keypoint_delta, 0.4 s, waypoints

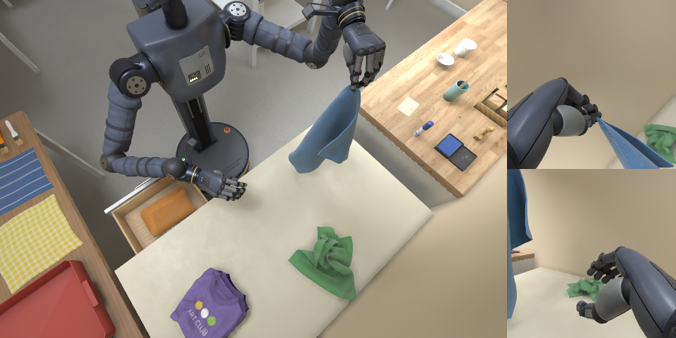R -37 796 279, 80 60 8, 52 -61 -60, 46, tips 15 17 124, 21 77 125, 4 77 126, -12 78 121, -27 80 109. L 264 473 429, 15 81 -57, -20 59 78, 0, tips 13 -50 122, 22 -51 126, 3 -46 123, -13 -47 122, -28 -49 110. Base. Camera 1839, 2 92 38, 100 -2 0

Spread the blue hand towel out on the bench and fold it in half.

R531483517523474509502492493t500500500i500500500m500499500r500500500l500500500 L501500500499501500499501501t507472483i496521489m502507496r500500500l500500500
